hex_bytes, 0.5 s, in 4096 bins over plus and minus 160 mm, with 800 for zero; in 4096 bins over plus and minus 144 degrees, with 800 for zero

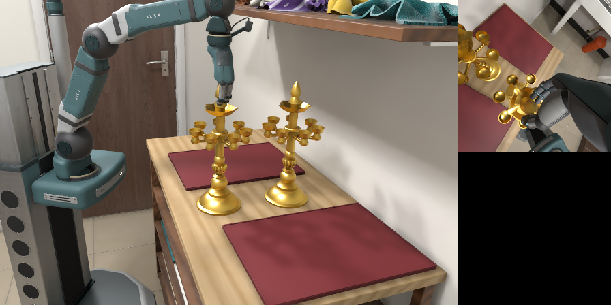R -15 253 1043, -12 80 59, 15 60 -78, 39, tips 15 20 125, 22 74 125, 4 74 126. Base. Camera 619, 1 39 92, 100 -3 0

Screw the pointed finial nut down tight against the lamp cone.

81F7E18167FF5F5549994800800800800800800800800800800800800
